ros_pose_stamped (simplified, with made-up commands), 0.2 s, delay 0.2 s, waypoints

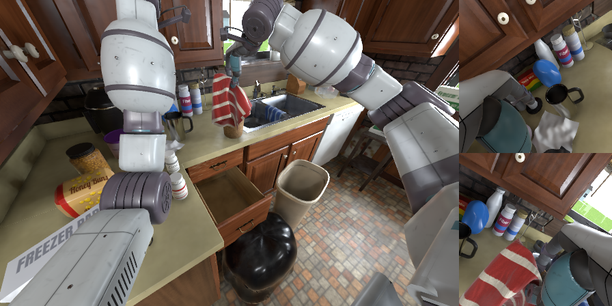R 759 -400 1262, 20 -4 -98, 95 -25 21, 0, tips 26 47 149, 29 77 152, 6 57 152. L 819 -145 1272, 0 0 -100, -100 0 0, 119, tips 21 13 152, 30 -130 154, 6 -130 154. Camera 201 -45 1429, 67 -41 -62, -52 -86 0
right_pose: {position: {x: 0.7590, y: -0.4002, z: 1.2622}, orientation: {x: 0.789, y: 0.606, z: 0.067, w: 0.079}}
right_gripper: {position: 0.0000}
right_thumb: {thumb_x: 0.0261, thumb_y: 0.0471, thumb_z: 0.1489}
right_index: {index_x: 0.0292, index_y: 0.0771, index_z: 0.1516}
right_middle: {middle_x: 0.0064, middle_y: 0.0567, middle_z: 0.1523}
left_pose: {position: {x: 0.8194, y: -0.1446, z: 1.2724}, orientation: {x: -0.707, y: 0.707, z: 0.000, w: 0.000}}
left_gripper: {position: 0.1190}
left_thumb: {thumb_x: 0.0214, thumb_y: 0.0135, thumb_z: 0.1519}
left_index: {index_x: 0.0299, index_y: -0.1296, index_z: 0.1536}
left_middle: {middle_x: 0.0058, middle_y: -0.1301, middle_z: 0.1545}

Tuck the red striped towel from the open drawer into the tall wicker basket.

right_pose: {position: {x: 0.7687, y: -0.4073, z: 1.2720}, orientation: {x: 0.780, y: 0.616, z: 0.071, w: 0.086}}
right_thumb: {thumb_x: 0.0240, thumb_y: 0.0546, thumb_z: 0.1462}
right_index: {index_x: 0.0291, index_y: 0.0745, index_z: 0.1513}
right_middle: {middle_x: 0.0064, middle_y: 0.0512, middle_z: 0.1501}
left_pose: {position: {x: 0.8196, y: -0.1447, z: 1.2723}, orientation: {x: -0.707, y: 0.707, z: 0.000, w: 0.000}}
